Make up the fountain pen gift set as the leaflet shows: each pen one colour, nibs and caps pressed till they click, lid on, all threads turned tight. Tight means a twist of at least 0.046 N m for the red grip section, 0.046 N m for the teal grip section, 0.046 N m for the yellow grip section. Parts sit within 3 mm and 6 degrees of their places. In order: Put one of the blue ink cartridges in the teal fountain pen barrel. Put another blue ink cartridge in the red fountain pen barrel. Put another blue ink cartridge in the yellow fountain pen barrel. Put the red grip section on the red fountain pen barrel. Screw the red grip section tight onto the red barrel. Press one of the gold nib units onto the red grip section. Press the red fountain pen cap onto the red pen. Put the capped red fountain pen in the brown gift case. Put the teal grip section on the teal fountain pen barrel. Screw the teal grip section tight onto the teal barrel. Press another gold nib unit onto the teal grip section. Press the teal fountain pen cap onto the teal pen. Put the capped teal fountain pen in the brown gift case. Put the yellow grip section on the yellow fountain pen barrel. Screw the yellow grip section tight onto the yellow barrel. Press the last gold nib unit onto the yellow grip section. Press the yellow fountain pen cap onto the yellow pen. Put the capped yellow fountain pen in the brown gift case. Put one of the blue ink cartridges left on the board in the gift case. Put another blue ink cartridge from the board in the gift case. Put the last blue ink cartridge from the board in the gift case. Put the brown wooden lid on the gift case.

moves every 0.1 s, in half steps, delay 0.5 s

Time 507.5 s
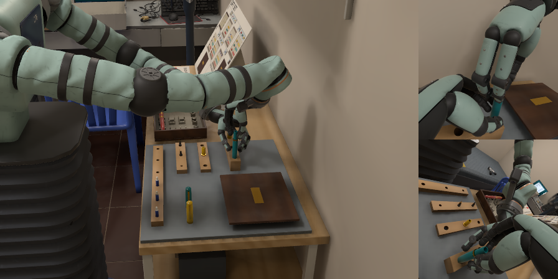C530 R513643505500600500443500582010t513529604i520551605m506552605e467592451 L513654506507558419400500491013t512474604i520448605m505448605e434623592

R495496497503602497500t501507497i499496498 Lt501490496i499504498m500504497
R496496498503602497500t501507498i499495498m499498499 Lm500505498
R496496501503602500500
R495496504503602500500t502507498m500497498 Lt502492498i499505498
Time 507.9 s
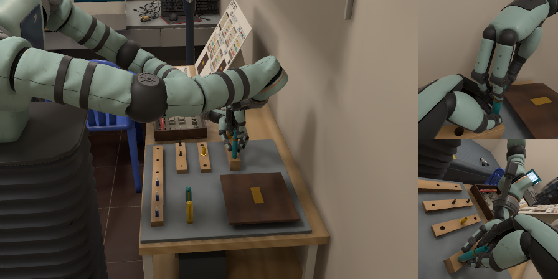C530 R513643505500600498468502595006t513530604i520549605m505549605e465595437 L513654507507558419400500491008t512472605i520450606m505451606e434623593

R497496503502602499500 Lm499506498
R497496503502602499500m500497499
R498496501502604499500i499495498
R498496501499604498500
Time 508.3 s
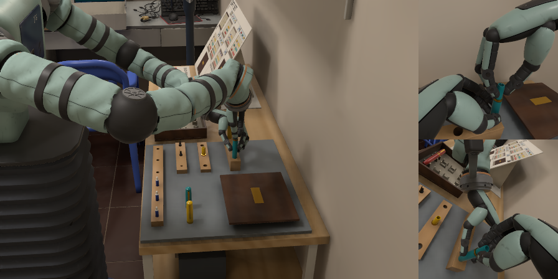C530 R513643504500600498545502589003t512533603i520548605m505548604e463589423 L513654506507558419400500491006t512470603i520450605m506451605e434623593

R498496501497604500500
R498496501497604500500
R498494501496596498500
R497494500496558498500
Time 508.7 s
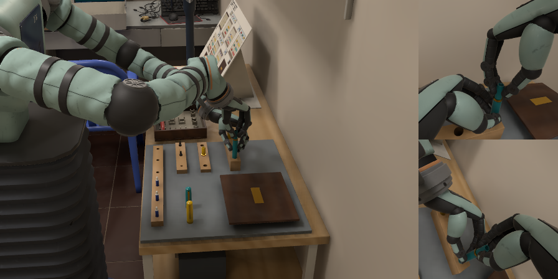C530 R513643505499600500595501532002t512533603i520548605m505547604e465589429 L513654506507558419400500491006t513470604i520450605m505452605e434623593

R497496500497520500500
Rt503506498i499496499m500499499
Rt503504499i499497499m500499500
R496496498t502503500 Lt500494498i499504499m500504498
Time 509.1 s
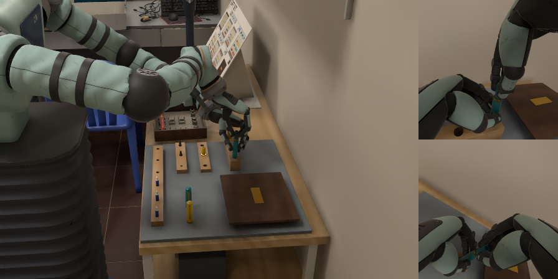C530 R513643505499600501589501455002t512533603i520548604m505546604e468589447 L513654506507558419400500491006t513470604i520450605m505451605e434623592

R497496500500494500500t501501500i500499500m500499500 Lt500498500i500501500m500501500
R497496500500482500500t500500499i500501500m500500499 Lt500501500i500499500m500499500
R497498497500450500500t500499500m500501500 Lt500501500i500499500m500499500
R497498497500416500500i500502500m500502500e493508427 Lt500502500i500498500m500498500
